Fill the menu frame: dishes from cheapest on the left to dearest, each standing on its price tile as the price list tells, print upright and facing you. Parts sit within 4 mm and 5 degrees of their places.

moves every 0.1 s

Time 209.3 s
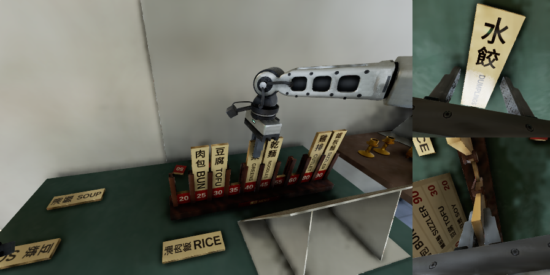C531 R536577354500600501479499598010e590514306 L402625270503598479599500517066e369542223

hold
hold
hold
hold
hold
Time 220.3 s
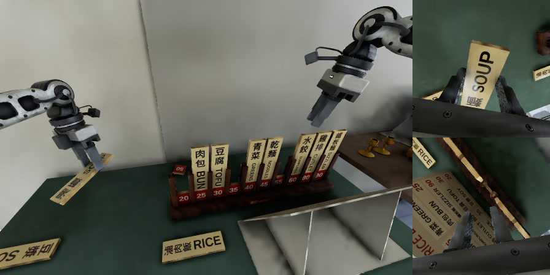C531 R570548352473596504532505595030e611515286 L416581345516598492594482471049e394531279

R476490470492529518500e518514478 L554483486490461489500e496495496
R474492470490528518500 L555486486488462488500e497496497
R473493470488528518500 L555488486486463488500
R472495471486527518500 L556491486485465489500
R471498472485525518500 L557493486483466490500
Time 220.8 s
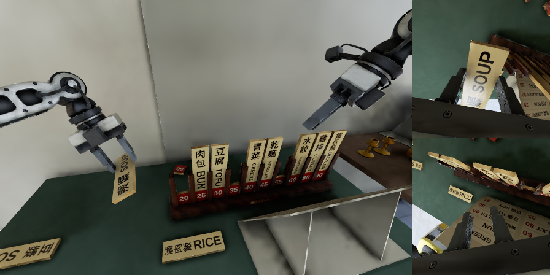C531 R556544336446584508568538562030e620525274 L446574338542590491583466543049e393530277

R469500473483524518500 L558494485482467490500
R466502474482523518500 L559495485481469490500
R464506477482521518500 L559496485480471490500
R464509480482519518500 L559497485479472490500
R466511486483515515500 L557498485480476491500
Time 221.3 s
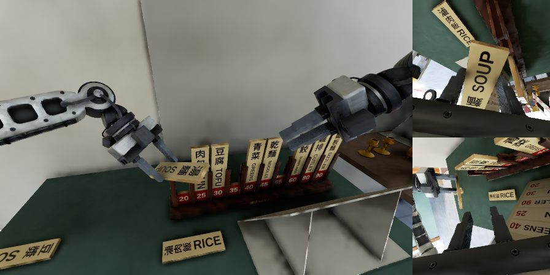C531 R537546322425565510566574514030e624536267 L478571329562578490538481590049e396531280

R469512492486512512500 L552499486483480493500e513498510
R475512497491508508500 L542499489487485495500e514496510
R480512501495504505500 L531499493491490496500e509498506
R480514503497502502500 L517499496495495497500
R477516504
